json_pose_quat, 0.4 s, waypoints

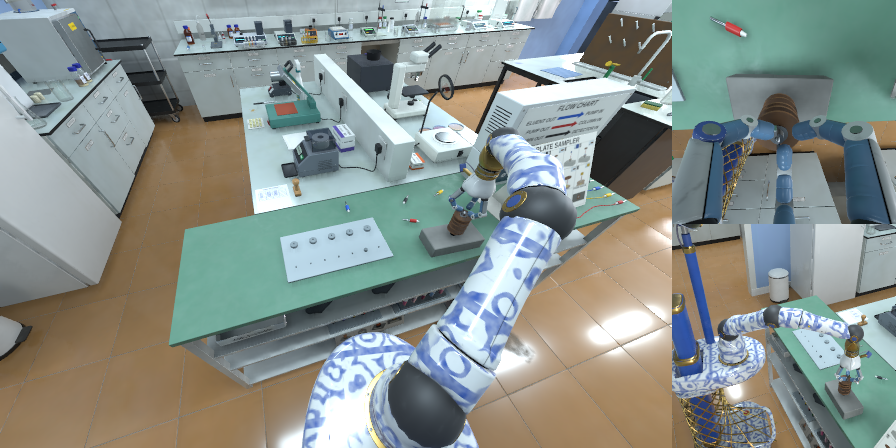R 553 -346 157, 0 -1 -100, -36 -93 1, 21, tips 0 -19 133, 16 9 133, -16 10 132. Base. Camera 19 142 732, 67 -7 -74, -10 -99 0
{"arm": {"position": [0.553, -0.346, 0.157], "rotation": [0.003, 0.983, -0.186, 0.000], "gripper": 0.021, "thumb": [0.000, -0.019, 0.133], "index": [0.016, 0.009, 0.133], "middle": [-0.016, 0.010, 0.132]}, "base": [0.000, 0.000, 0.000]}

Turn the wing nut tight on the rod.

{"arm": {"position": [0.555, -0.343, 0.157], "rotation": [0.007, 0.998, -0.062, 0.001], "gripper": 0.019, "thumb": [0.000, -0.010, 0.127], "index": [0.016, 0.010, 0.132], "middle": [-0.023, -0.002, 0.131]}}
